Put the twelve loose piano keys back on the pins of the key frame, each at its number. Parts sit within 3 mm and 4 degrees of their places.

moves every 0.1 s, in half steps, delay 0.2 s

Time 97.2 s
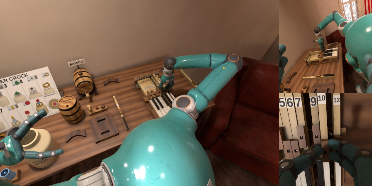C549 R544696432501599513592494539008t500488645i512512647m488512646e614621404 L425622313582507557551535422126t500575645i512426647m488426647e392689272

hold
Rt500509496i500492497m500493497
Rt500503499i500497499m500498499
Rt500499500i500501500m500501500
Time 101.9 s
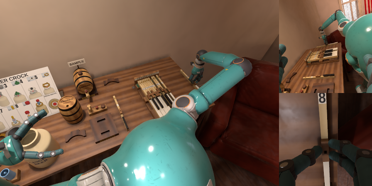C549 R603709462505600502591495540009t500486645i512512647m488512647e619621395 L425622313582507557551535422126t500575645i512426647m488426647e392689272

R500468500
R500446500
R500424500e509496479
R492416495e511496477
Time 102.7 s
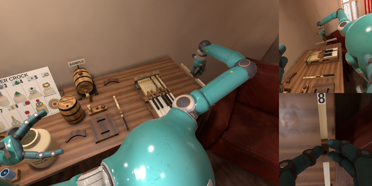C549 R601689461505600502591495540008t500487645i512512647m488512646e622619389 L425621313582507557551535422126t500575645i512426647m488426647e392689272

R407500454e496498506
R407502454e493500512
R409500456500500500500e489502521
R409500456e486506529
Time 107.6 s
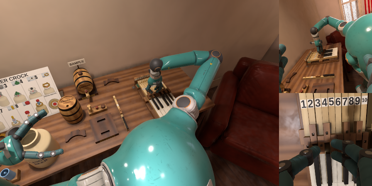C549 R522691422502599511592494539017t500483645i512517647m488517646e597627421 L425622313582507557551535422126t500575645i512426647m488426647e392689272

R407506460496500498500
R405504460496500500500
R405504460494500500500
R407506458494500498500e386514511
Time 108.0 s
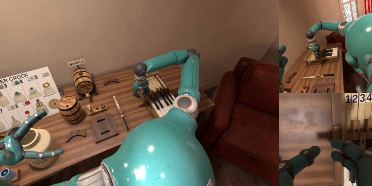C549 R501692413504600508592493538018t500483645i512517647m488517646e573633433 L425622313582507557551535422126t500575645i512426647m488426647e392689272

R407506458496500498500e388506501
R407506460496500500500
R418518465496500500500
R432532470496500500500
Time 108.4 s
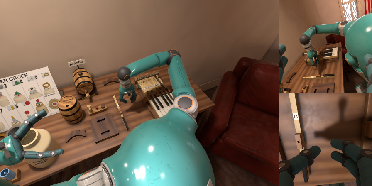C549 R481693404505600505592494539018t500483645i512517647m488517646e547636436 L425622313582507557551535422126t500575645i512426647m488426647e392689272

R459540481
R484538493
R498522498
hold
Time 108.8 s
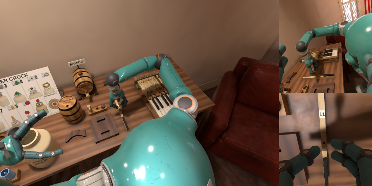C549 R469700398505600502592494539018t500483645i512517647m488517646e532641434 L424622313582507557551535422126t500575645i512426647m488426647e392689272

R500500500
hold
R500502502
R500514500
R500528500
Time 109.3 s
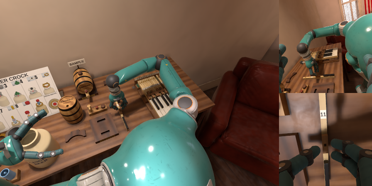C549 R469702398505600502592495539018t500483645i512517647m488517646e531643434 L425622313582507557551535422126t500575645i512426647m488426647e392689272

R500532500
R500530500
R502518500
R500506500
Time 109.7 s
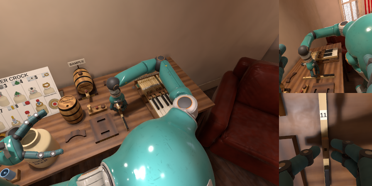C549 R469707398505600502592495539018t500483645i512517647m488517646e531645434 L425622313582507557551535422126t500575645i512426647m488426647e392689272

hold
hold
Rt500504500i500495500m500496500
Rt500505500i500494500
Rm500496500
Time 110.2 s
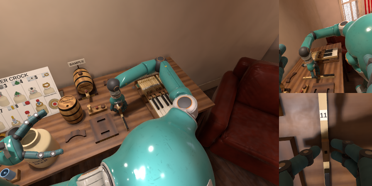C549 R469709398505600502592495539018t500483645i512517647m488517646e531647434 L425622313582507557551535422126t500575645i512426647m488426647e392689272

Rt500505500i500494499m500495500
Rt500499500i500499499m500495500
Rt500503498i500496498m500498499
Rt500509496i500493497m500495497
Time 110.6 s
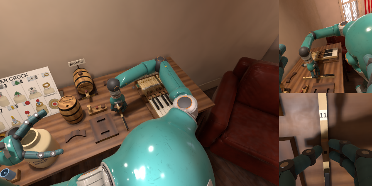C549 R469709398505600502592495539010t500486646i512513647m488513647e531647434 L425622313582507557551535422126t500575645i512426647m488426647e392689272

Rt500514494i500490496m500493496
R500496500t500514494m500492496
R502478500
R506458504t500512495i500490496
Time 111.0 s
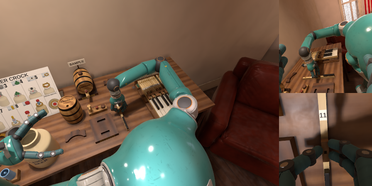C549 R469709398505600502592495539008t500487645i512512646m488512646e531647434 L425622313582507557551535422126t500575645i512426647m488426647e392689272

R523444513
R544438523
R562444534
R575454541e591464508
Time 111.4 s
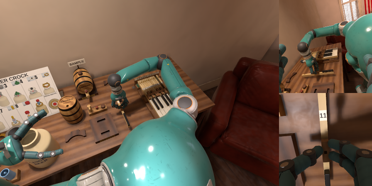C549 R472700400505600502592495539008t500488645i512512646m488512646e534643435 L424622313582507557551535422126t500575645i512426647m488426647e392689272

R581464543
R583468545
R587476547
R589482546
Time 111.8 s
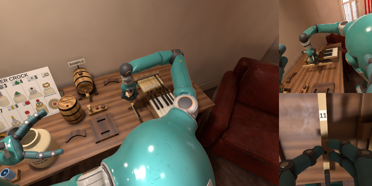C549 R488690409504600502592495539008t500488645i512512646m488512646e552635436 L425622313582507557551535422126t500575645i512426647m488426647e392689272

R589490548
R591496550500498498500
R591498550
R591498550
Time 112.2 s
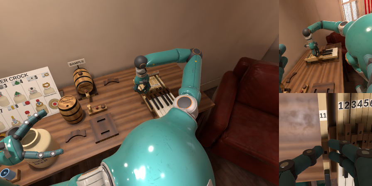C549 R508687419505600502592495539008t500488645i512512646m488512646e576632432 L425622313582507557551535422126t500575645i512426647m488426647e392689272

R593500550
R593500550500500500500
R589500550
R581500547
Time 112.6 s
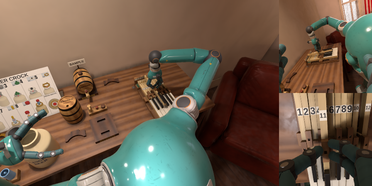C549 R528687430505600502592495539008t500488645i512512646m488512646e597627422 L425622313582507557551535422126t500575645i512426647m488426647e392689272

R562504534
R539508522
R517506509
R504502504
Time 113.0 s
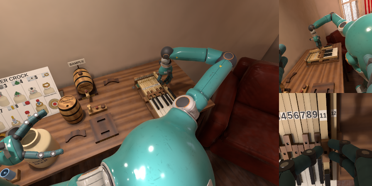C549 R542687438505600502592495540008t500488645i512512646m488512646e609622410 L425622313582507557551535422126t500575645i512426647m488426647e392689272

hold
hold
R500504498504500502500
R500508498506500506500e509502489
R502510500506500506500
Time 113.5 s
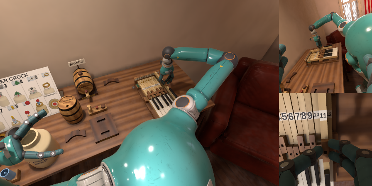C549 R545688440505600502592494540008t500488645i512512646m488512646e610622408 L425622313582507557551535422126t500575645i512426647m488426647e392689272

R502508500506500504500
R502510498506500502500
R502512496504500502500
R500514498504500502500
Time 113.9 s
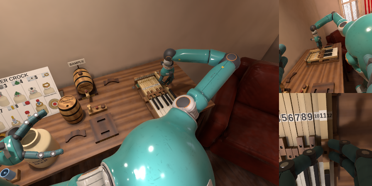C549 R545690440502600507592496539008t500488645i512512646m488512646e611622406 L425622313582507557551535422126t500575645i512426647m488426647e392689272

R500516500504500502500
R500516500
R502514498502500502500
R502512498506500504500
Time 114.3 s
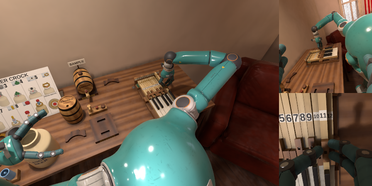C549 R545693439501599510592495539008t500488645i512512646m488512646e612621405 L425622313582507557551535422126t500575645i512426647m488426647e392689272

R502510498508500503500
R500506498
hold
hold
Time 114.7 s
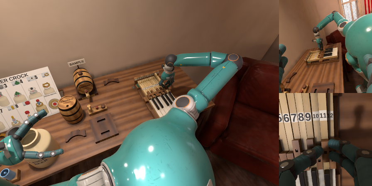C549 R545696439499599514592496539008t500488645i512512646m488512646e613621404 L425622313582507557551535422126t500575645i512426647m488426647e392689272

hold
Rt500509496i500492497m500494498
Rt500503499i500497499m500498499
Rt500499500i500501500m500501500
Rt500498500i500502500m500502500
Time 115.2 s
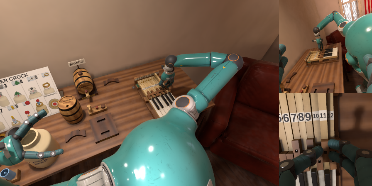C549 R545696439499599514592496539008t500487645i512512646m488512646e613620404 L425622313582507557551535422126t500575645i512426647m488426647e392689272

Rt500497500i500503500m500503500
hold
Rt500498500i500503500
Rt500498500
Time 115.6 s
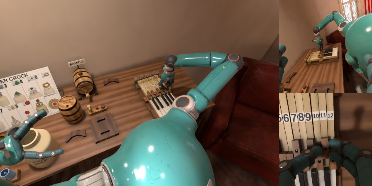C549 R545696439499599514592496539013t500485645i512514647m488515646e613620404 L425622313582507557551535422126t500575645i512426647m488426647e392689272

R500498500
R500484500m500501500
R500466500
R500446500
R500430500
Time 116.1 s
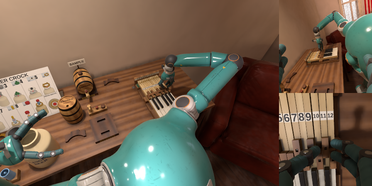C549 R545695439499599514592495539017t500482645i512517647m488516646e613620403 L425622313582507557551535422126t500575645i512426647m488426647e392689272

R500422500
R500422500
R500428500
R500442500
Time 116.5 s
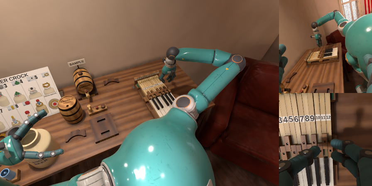C549 R545681439499599514592496539018t500482645i512517647m488517646e614619401 L425622313582507557551535422126t500575645i512426647m488426647e392689272

R500468500
R500488502
hold
hold
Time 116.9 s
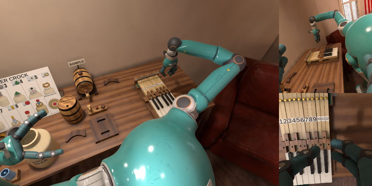C549 R545669439499599514592496539018t500482645i512517647m488517646e614619401 L425622313582507557551535422126t500575645i512426647m488426647e392689272

R481482485506494504500t500495500i500505500m500505500e498508506
R460462468511490509500t500487500i500513500m500513500
R443446458515484513500t500479500i500521500m500521500
R439440452517482513500t500475500i500526500m500526501
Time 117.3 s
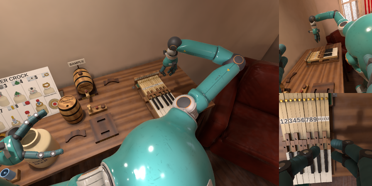C549 R544667438497599516591496540019t500482645i512517647m488517646e614620402 L425622313582507557551535422126t500575645i512426647m488426647e392690272

R435436450519482515500t500473500i500528500m500528500
R433434450519482515500t500471500i500529500m500528500
R433434450517482515500t500471500i500526500m500529500
R433436450517482515500t500480500i500521499m500518500
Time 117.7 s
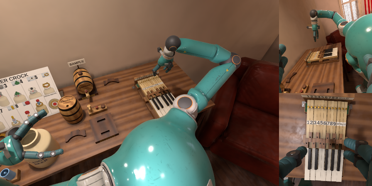C549 R530654428485595527586499551071t500456646i512543647m488543647e610620407 L425622313582507557551535422126t500575645i512426647m488426647e392689272

R435436450517480515500t500490500i500513499m500512500e431488550
R435436452517480515500t500494499i500507499m500505499
R437436452517482515500
R439442456515484515500t500498499
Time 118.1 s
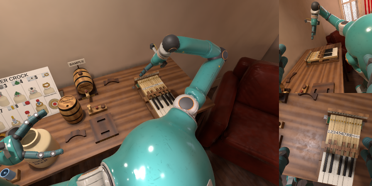C549 R516640418471588536578500562127t500428646i512572647m488570647e597619418 L425622313582507557551535422126t500575645i512426647m488426647e392689272

R452454465513488511500m500501500
R468470476508492507500
R483484489504494504500
hold
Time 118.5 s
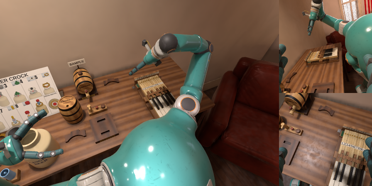C549 R503628409458580542570500571127t500425645i512574646m488573647e580614425 L425622313582507557551535422126t500575645i512426647m488426647e392689272

R500500500
hold
hold
hold
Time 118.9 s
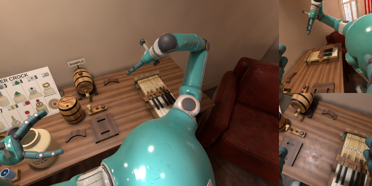C549 R501626407455579542568500573127t500425645i512574646m488574647e577613426 L425622313582507557551535422126t500575645i512426647m488426647e392689272

hold
hold
hold
hold
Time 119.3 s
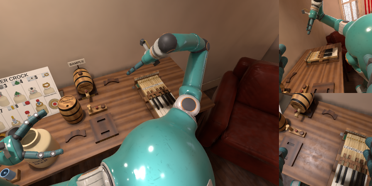C549 R501626407455579542568500573127t500425645i512574646m488574647e577613426 L425622313582507557551535422126t500575645i512426647m488426647e392689272

hold
hold
hold
hold
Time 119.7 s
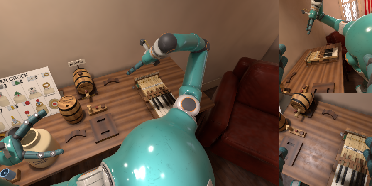C549 R501626407455579542568500573127t500425645i512574646m488574647e577613426 L425622313582507557551535422126t500575645i512426647m488426647e392689272

done
